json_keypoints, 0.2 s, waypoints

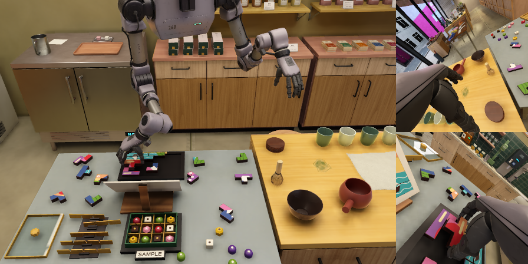R 309 -364 48, 0 1 -100, -39 -92 -1, 71, tips 16 2 125, 24 87 126, 5 88 125, -12 43 55, -28 40 51. L 419 321 311, 0 0 -100, -100 0 0, 96, tips 15 12 123, 26 -105 124, 5 -106 125, -16 -106 122, -40 -102 103. Base. Camera 1419 -512 953, -76 32 -57, 40 92 -1
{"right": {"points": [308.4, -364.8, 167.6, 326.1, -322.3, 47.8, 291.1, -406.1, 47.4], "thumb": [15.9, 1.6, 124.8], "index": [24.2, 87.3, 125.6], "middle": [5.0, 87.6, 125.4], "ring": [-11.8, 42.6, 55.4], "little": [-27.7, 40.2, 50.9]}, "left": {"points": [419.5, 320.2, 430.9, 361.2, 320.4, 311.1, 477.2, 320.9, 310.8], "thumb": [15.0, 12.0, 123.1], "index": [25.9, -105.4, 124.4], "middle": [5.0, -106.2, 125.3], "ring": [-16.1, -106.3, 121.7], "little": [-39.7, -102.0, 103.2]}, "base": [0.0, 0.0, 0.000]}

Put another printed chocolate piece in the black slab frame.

{"right": {"points": [308.8, -364.8, 165.0, 323.2, -329.5, 44.9, 293.2, -400.6, 45.2], "thumb": [15.8, 10.4, 125.6], "index": [24.2, 82.9, 125.9], "middle": [5.0, 84.1, 125.1], "ring": [-11.6, 42.7, 55.4], "little": [-27.5, 40.2, 50.9]}, "left": {"points": [418.7, 321.3, 430.9, 361.0, 320.1, 310.7, 477.0, 321.5, 311.1]}, "base": [0.2, -0.3, 0.001]}
